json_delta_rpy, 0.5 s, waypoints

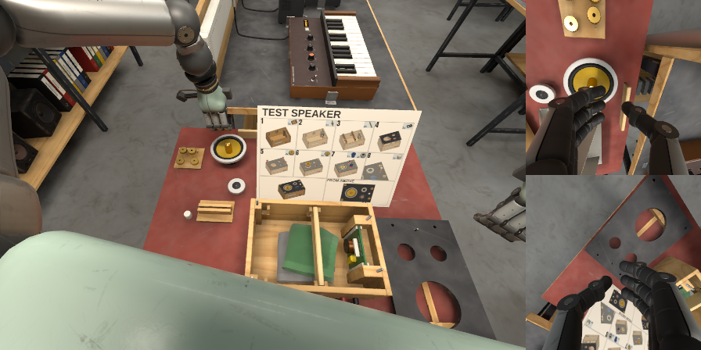R 394 -398 1045, 0 1 -100, -86 51 0, 11, tips 0 -11 145, 23 18 146, 0 18 147, -23 18 146. L 608 258 956, 18 -7 -98, 97 16 17, 23, tips 0 21 144, 23 -20 146, 0 -19 146, -23 -20 147. Base. Camera 122 15 1475, 52 12 -85, 23 -97 0

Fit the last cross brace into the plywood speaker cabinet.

{"right": {"position": {"x": 0.2, "y": -0.3, "z": -0.1}, "thumb": {"thumb_x": 0.0, "thumb_y": 0.1, "thumb_z": 0.1}, "index": {"index_x": 0.0, "index_y": 0.6, "index_z": -0.4}, "middle": {"middle_x": 0.0, "middle_y": 0.1, "middle_z": -0.3}, "ring": {"ring_x": 0.0, "ring_y": 0.1, "ring_z": -0.4}}, "left": {"position": {"x": 74.9, "y": -74.9, "z": -63.2}, "rotation": {"roll": -2.7, "pitch": -5.5, "yaw": 0.8}, "thumb": {"thumb_x": 0.0, "thumb_y": 0.5, "thumb_z": -0.1}, "index": {"index_x": 0.0, "index_y": 0.5, "index_z": -0.1}, "middle": {"middle_x": 0.0, "middle_y": -0.1, "middle_z": -0.1}, "ring": {"ring_x": 0.0, "ring_y": 0.1, "ring_z": 0.1}}, "base": {"forward": -0.1, "left": 0.0, "turn_left": 0.0}}
